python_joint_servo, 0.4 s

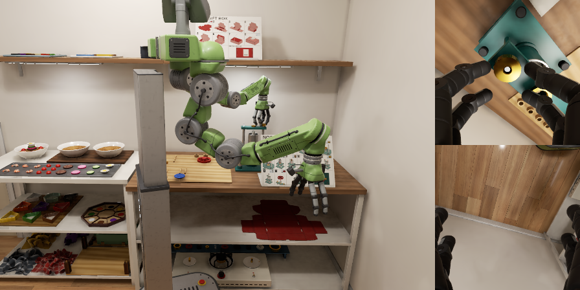R joints 37 -24 75 66 108 161 -19, 379 -423 1014, 0 0 -100, 0 100 0, 126, tips 18 -74 147, 18 74 147, -18 74 147, -18 -74 147. L joints 26 62 -1 49 125 141 126, 634 468 1075, 0 1 -100, -89 -45 0, 36, tips 18 26 146, 18 -26 146, -18 -26 146, -18 26 146. Torso joints 803. Base. Camera -233 -1230 1522, 31 90 -30, 95 -32 1
right.servo_j([0.651, -0.421, 1.312, 1.157, 1.894, 2.811, -0.329])
right.gripper.move(0.126)
right.move_thumb(0.018, -0.074, 0.147)
right.move_index(0.018, 0.074, 0.147)
right.move_middle(-0.018, 0.074, 0.147)
right.move_ring(-0.018, -0.074, 0.147)
left.servo_j([0.453, 1.086, -0.025, 0.851, 2.183, 2.456, 2.202])
left.gripper.move(0.036)
left.move_thumb(0.018, 0.026, 0.146)
left.move_index(0.018, -0.026, 0.146)
left.move_middle(-0.018, -0.026, 0.146)
left.move_ring(-0.018, 0.026, 0.146)
torso.move(0.803)
base.move(0.000, 0.000, 0.000)

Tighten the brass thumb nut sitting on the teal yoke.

left.servo_j([0.453, 1.095, -0.030, 0.838, 2.192, 2.444, 2.182])
left.gripper.move(0.010)
left.move_thumb(0.018, 0.016, 0.146)
left.move_index(0.018, -0.017, 0.146)
left.move_middle(-0.018, -0.017, 0.146)
left.move_ring(-0.018, 0.017, 0.146)
